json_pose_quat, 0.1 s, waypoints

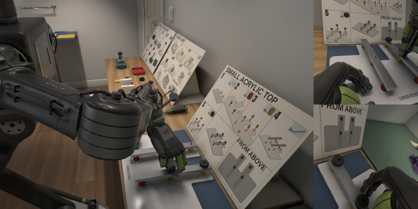R 433 -259 60, 0 1 -100, 45 -89 -1, 31, tips 16 24 124, 23 70 125, 6 70 126, -10 40 61, -21 40 55. L 327 -89 28, 0 -71 -70, -100 1 -1, 20, tips 15 -29 124, 24 -64 125, 6 -65 125, -10 -40 67, -21 -39 60. Base. Camera 271 -755 544, 20 86 -47, 97 -23 0
{"right": {"position": [0.433, -0.259, 0.060], "rotation": [0.006, -0.973, -0.229, -0.002], "gripper": 0.031, "thumb": [0.016, 0.024, 0.124], "index": [0.023, 0.070, 0.125], "middle": [0.006, 0.070, 0.126], "ring": [-0.010, 0.040, 0.061], "little": [-0.021, 0.040, 0.055]}, "left": {"position": [0.327, -0.089, 0.028], "rotation": [0.271, 0.649, -0.657, 0.273], "gripper": 0.020, "thumb": [0.015, -0.029, 0.124], "index": [0.024, -0.064, 0.125], "middle": [0.006, -0.065, 0.125], "ring": [-0.010, -0.040, 0.067], "little": [-0.021, -0.039, 0.060]}, "base": [0.000, 0.000, 0.000]}

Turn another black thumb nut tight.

{"right": {"position": [0.432, -0.260, 0.061], "rotation": [0.002, -0.786, -0.618, -0.005], "index": [0.024, 0.069, 0.125], "ring": [-0.010, 0.040, 0.064], "little": [-0.021, 0.039, 0.059]}, "left": {"position": [0.327, -0.089, 0.020], "rotation": [0.274, 0.655, -0.650, 0.270], "gripper": 0.023, "middle": [0.006, -0.070, 0.128], "ring": [-0.010, -0.040, 0.066], "little": [-0.021, -0.039, 0.061]}}
